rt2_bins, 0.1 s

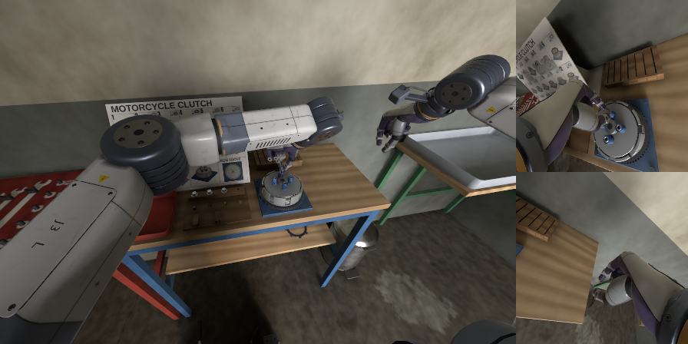R 515 -456 1023, 0 0 -100, 98 -21 0, 10, tips 15 29 124, 15 64 125, 6 44 74, -10 40 66, -21 39 60. L 558 -170 951, 1 -1 -100, -88 -47 0, 1, tips 16 -36 124, 16 -59 125, 7 -45 62, -10 -43 56, -22 -41 51. Base. Camera 133 -15 1308, 75 -13 -65, -18 -98 0

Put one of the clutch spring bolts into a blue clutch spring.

0 128 128 128 128 128 128 230 128 128 128 128 128 128 128 128 128 128 128 128 128 128 128 128 129 128 128 128 128 255 128 128 128 128 128 128 128 128 128 128 128 128 128 128 128 128 128 128
